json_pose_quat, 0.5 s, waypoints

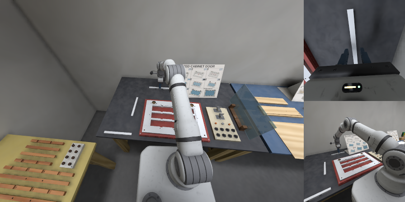R 768 91 40, 0 0 -100, 100 -6 0, 36. Base. Camera 0 152 738, 63 2 -78, 3 -100 0
{"arm": {"position": [0.768, 0.091, 0.040], "rotation": [0.001, -0.729, -0.684, 0.001], "gripper": 0.036}, "base": [0.000, 0.000, 0.000]}

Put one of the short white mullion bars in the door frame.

{"arm": {"position": [0.767, 0.088, 0.038], "rotation": [0.001, -0.729, -0.684, 0.002]}}
